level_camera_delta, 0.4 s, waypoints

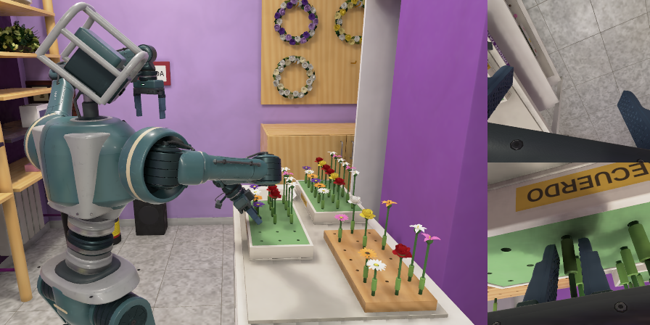R 51 556 1233, 62 78 1, -3 1 100, 22. L -337 175 1300, 0 100 0, -83 0 55, 110. Base. Camera 639, 0 26 96, 100 0 0

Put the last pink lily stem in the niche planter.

R496493500500500500500 L500500499500500500500 B500500500
